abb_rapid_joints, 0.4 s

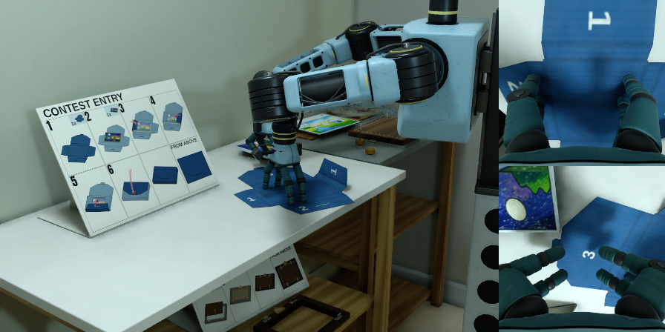R joints 87 34 -108 80 -86 71 69, 523 -176 816, -4 2 -100, -91 41 5, 39, tips 19 -28 112, 19 28 112, -19 28 112, -19 -28 112. L joints 79 13 -103 90 -102 74 41, 418 -11 793, 0 0 -100, 78 -63 0, 112, tips 18 66 131, 19 -66 131, -19 -66 131, -19 66 132. Torso joints 672. Base. Camera -155 1505 1394, 38 -87 -31, -92 -40 -1
T_ROB_R: MoveAbsJ [86.8,33.9,-107.6,79.5,-86.4,71.2,68.9], vmax, fine, tool0;
T_ROB_R: g_MoveTo 39.5;
T_ROB_R: Set_thumb [18.6,-27.8,112.0];
T_ROB_R: Set_index [18.6,27.9,112.2];
T_ROB_R: Set_middle [-18.6,27.8,112.0];
T_ROB_R: Set_ring [-18.6,-27.7,112.0];
T_ROB_L: MoveAbsJ [78.8,13.1,-103.2,90.1,-101.7,74.5,40.9], vmax, fine, tool0;
T_ROB_L: g_MoveTo 111.7;
T_ROB_L: Set_thumb [18.4,65.8,131.1];
T_ROB_L: Set_index [18.6,-66.2,131.3];
T_ROB_L: Set_middle [-18.6,-66.1,131.1];
T_ROB_L: Set_ring [-18.6,66.2,131.7];
Set_torso [671.8];
Set_base [0.0,0.0,0.0];

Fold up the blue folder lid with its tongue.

T_ROB_R: MoveAbsJ [81.8,24.0,-106.4,60.2,-84.4,69.9,74.2], vmax, fine, tool0;
T_ROB_R: g_MoveTo 39.3;
T_ROB_R: Set_thumb [18.6,-28.3,112.0];
T_ROB_R: Set_index [18.6,26.9,111.6];
T_ROB_R: Set_middle [-18.6,27.8,111.9];
T_ROB_R: Set_ring [-18.6,-28.2,112.1];
T_ROB_L: MoveAbsJ [78.1,12.9,-103.7,89.5,-102.2,73.7,40.9], vmax, fine, tool0;
T_ROB_L: g_MoveTo 100.7;
T_ROB_L: Set_thumb [18.5,63.5,131.9];
T_ROB_L: Set_index [18.6,-59.2,133.3];
T_ROB_L: Set_middle [-18.6,-58.8,133.5];
T_ROB_L: Set_ring [-18.6,61.1,132.6];
